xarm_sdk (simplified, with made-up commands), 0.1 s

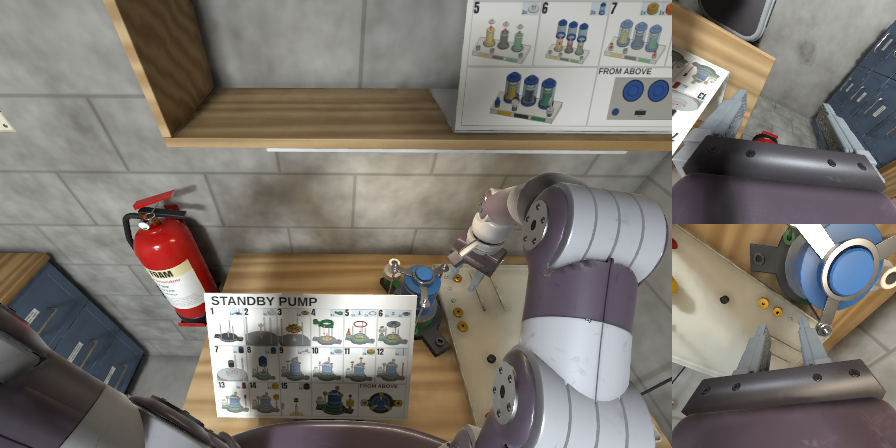R 446 -296 187, 1 1 -100, 70 71 1, 39. L 136 386 178, 0 -1 -100, -30 95 -1, 94. Base. Camera 23 1 769, 72 1 -69, 1 -100 0
right.set_servo_cartesian([446.1, -296.3, 186.8, 179.2, -0.3, 135.2])
right.set_gripper_position(350)
left.set_servo_cartesian([136.2, 386.5, 177.8, -179.6, -0.1, -162.7])
left.set_gripper_position(850)
base.move(0.0, 0.0, 0.0)

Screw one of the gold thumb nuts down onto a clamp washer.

right.set_servo_cartesian([461.1, -311.9, 168.7, 179.3, 0.3, 153.2])
left.set_servo_cartesian([136.0, 386.6, 177.8, -179.6, -0.1, -162.7])
base.move(-0.1, 0.1, 0.0)
